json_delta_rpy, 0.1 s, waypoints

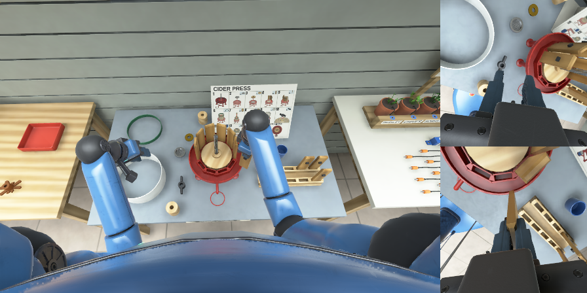R 467 -118 293, 5 0 -100, 84 -54 5, 11. L 442 262 349, 37 -22 -90, 28 -90 33, 30. Base. Camera 96 -2 1029, 48 -2 -88, -3 -100 0

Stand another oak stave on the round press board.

{"right": {"position": {"x": 10.1, "y": 75.9, "z": 7.4}, "rotation": {"roll": 0.6, "pitch": 1.2, "yaw": -8.6}, "grip": 0.00}, "left": {"position": {"x": 0.3, "y": -0.3, "z": 0.1}, "rotation": {"roll": 0.3, "pitch": -0.4, "yaw": -0.6}}}
